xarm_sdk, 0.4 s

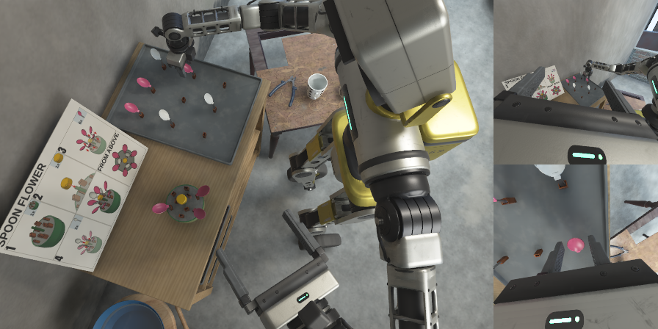R 480 -414 61, -1 0 -100, -43 -90 0, 46. L 332 234 578, 43 -89 -16, -90 -40 -19, 110. Base. Camera 356 283 1113, -4 -29 -96, -99 12 0
right.set_servo_cartesian([479.7, -413.7, 60.9, 179.7, 0.2, -25.3])
right.set_gripper_position(358)
left.set_servo_cartesian([332.2, 233.6, 578.2, -131.0, -75.5, -114.2])
left.set_gripper_position(850)
base.move(0.0, 0.0, 0.0)

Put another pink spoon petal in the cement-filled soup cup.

right.set_servo_cartesian([480.0, -414.5, 60.3, 179.7, 0.1, -25.3])
right.set_gripper_position(49)
